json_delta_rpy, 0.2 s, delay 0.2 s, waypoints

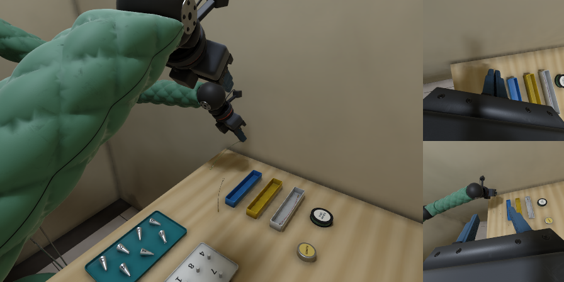R 724 -283 423, 52 62 -59, 67 -72 -17, 65. L 932 -23 120, 57 4 -82, 18 -98 8, 2. Camera 565 -740 566, 29 82 -50, 94 -33 0

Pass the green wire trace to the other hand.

{"right": {"position": {"x": 13.8, "y": 69.6, "z": -70.0}, "rotation": {"roll": -4.0, "pitch": 15.6, "yaw": -0.8}, "grip": 0.45}, "left": {"position": {"x": -16.0, "y": -15.3, "z": 90.0}, "rotation": {"roll": -12.8, "pitch": 2.2, "yaw": 1.6}, "grip": 0.00}}
